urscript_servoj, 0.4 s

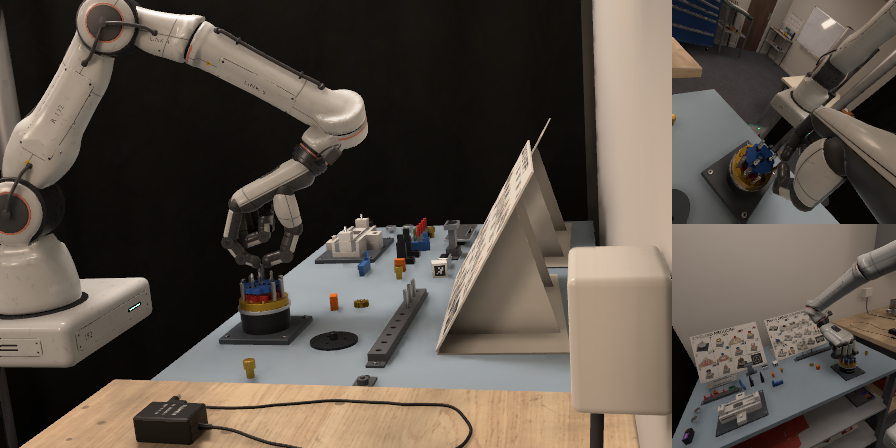R joints -14 28 95 -46 125 136, 464 69 104, -10 -6 -99, -96 -26 11, 0, tips 24 54 155, 26 77 157, 10 63 90, -15 61 80, -31 59 73. Torso joints 506. Base. Camera 948 -1182 424, -26 95 -19, 96 25 -9
servoj([-0.2475, 0.4933, 1.6548, -0.8039, 2.1772, 2.3761])
rq_move(255)
set_thumb([0.024, 0.054, 0.155])
set_index([0.026, 0.077, 0.157])
set_middle([0.010, 0.063, 0.090])
set_ring([-0.015, 0.061, 0.080])
set_little([-0.031, 0.059, 0.073])
set_torso([0.506])
set_base([0.000, 0.000, 0.0000])

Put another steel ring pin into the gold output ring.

servoj([-0.2472, 0.4645, 1.6847, -0.7756, 2.1159, 2.4077])
set_thumb([0.024, 0.058, 0.153])
set_index([0.027, 0.073, 0.155])
set_middle([0.009, 0.063, 0.090])
set_ring([-0.014, 0.061, 0.080])
